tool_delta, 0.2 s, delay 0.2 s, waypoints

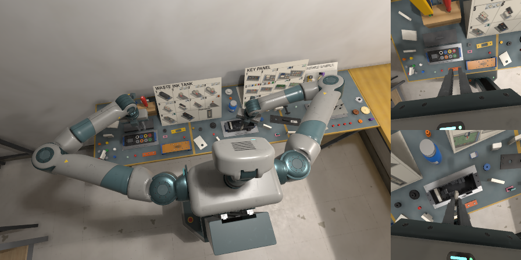R 298 1147 508, 3 100 7, 93 -1 -36, 8. L -304 1004 427, 0 100 0, 99 0 16, 16. Base. Camera 1265, -1 92 38, 100 1 0

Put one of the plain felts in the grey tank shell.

R489418504507505442492 L499500500500500500500 B500500500
